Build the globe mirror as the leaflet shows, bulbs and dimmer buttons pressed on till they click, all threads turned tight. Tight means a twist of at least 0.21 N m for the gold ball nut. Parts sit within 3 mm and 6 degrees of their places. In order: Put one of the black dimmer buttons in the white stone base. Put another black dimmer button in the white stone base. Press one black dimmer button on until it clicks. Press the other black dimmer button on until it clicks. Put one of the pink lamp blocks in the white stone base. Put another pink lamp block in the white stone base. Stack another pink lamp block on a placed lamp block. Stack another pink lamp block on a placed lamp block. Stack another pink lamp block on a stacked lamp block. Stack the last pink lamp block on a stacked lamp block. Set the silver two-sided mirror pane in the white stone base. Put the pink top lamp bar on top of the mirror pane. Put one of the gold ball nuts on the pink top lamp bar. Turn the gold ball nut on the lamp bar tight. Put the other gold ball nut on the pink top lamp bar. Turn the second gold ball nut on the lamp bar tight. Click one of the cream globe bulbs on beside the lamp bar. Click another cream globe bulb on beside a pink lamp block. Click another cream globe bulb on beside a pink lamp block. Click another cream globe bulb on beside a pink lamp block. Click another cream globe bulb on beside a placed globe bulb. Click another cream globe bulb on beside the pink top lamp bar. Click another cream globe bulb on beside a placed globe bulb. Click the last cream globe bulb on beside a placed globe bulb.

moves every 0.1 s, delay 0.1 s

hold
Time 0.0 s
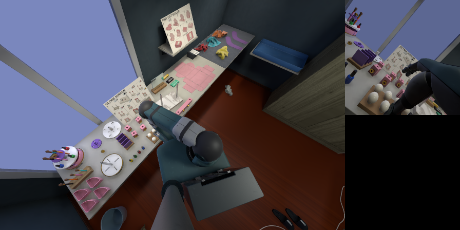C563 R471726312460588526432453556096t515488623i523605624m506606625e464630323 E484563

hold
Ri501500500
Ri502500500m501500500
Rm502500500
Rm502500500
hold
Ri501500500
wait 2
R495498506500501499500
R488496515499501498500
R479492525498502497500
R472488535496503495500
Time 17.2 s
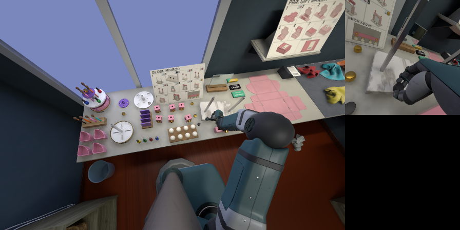C567 R577704334488599506550500587016t516531624i524563625m506563625e561573269 E580567

R508512506
R503509501
hold
hold
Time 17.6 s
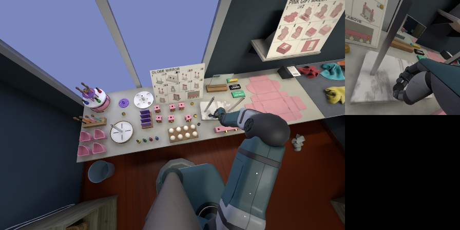C567 R581708337488599506551501586016t516531624i524563625m506563625e562577270 E580567

R500500499501500500500
hold
R500500500
hold
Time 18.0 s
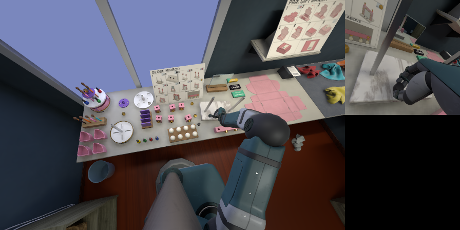C567 R581708337488599507551500586016t516531624i524563625m506563625e562577270 E580567

R500503502
R501507503
R502509503
R501509501
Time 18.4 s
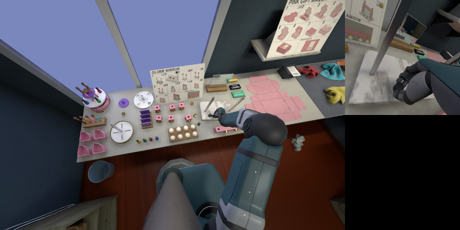C567 R581710338488599507551500586016t516531624i524563625m506563625e562580271 E580567

R500509500
R500509500
R500505500
R500502499
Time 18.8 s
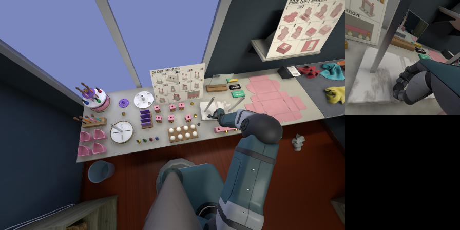C567 R581714338488599507551500586016t515532624i524563625m506563625e563582272 E580567

hold
R500500499500499500500
hold
R499500500500500500500
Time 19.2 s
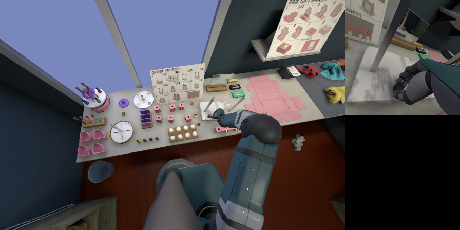C567 R581714338488599507551500586016t515532624i524563625m506563625e563583272 E580567

Rt501509498i499495499m500495499
Rt500503499i500498499m500498499
Rt500499500i500501500m500501500
Rt500497500i500503500m500503500
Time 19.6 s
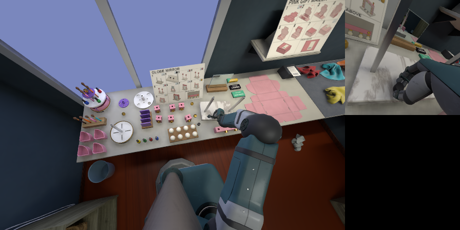C567 R581714338488599507551500586018t515531624i524564625m506564625e563583272 E580567

Rt500495500i500505500m500505500
Rt500490500i500510500m500510500
Rt500492500i500507500m500507500
hold
